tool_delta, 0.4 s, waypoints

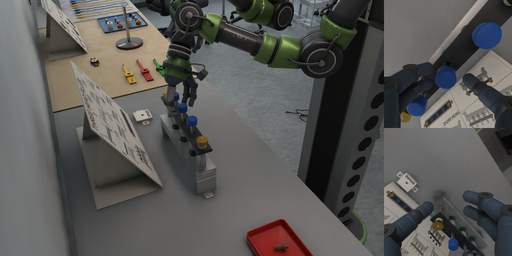R -40 467 1079, 0 100 0, 98 0 -21, 39, tips 0 -28 145, 12 28 146, -12 28 147. L -54 543 844, 3 100 2, -54 4 -84, 40, tips 0 29 145, 12 -28 147, -12 -28 146. Base. Camera 1549, -3 59 80, 100 5 0

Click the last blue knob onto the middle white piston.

R500500500500500500499t500500500i500501500m500500500 L536504454499500500499t500500501i500500500m500499500 B500500500
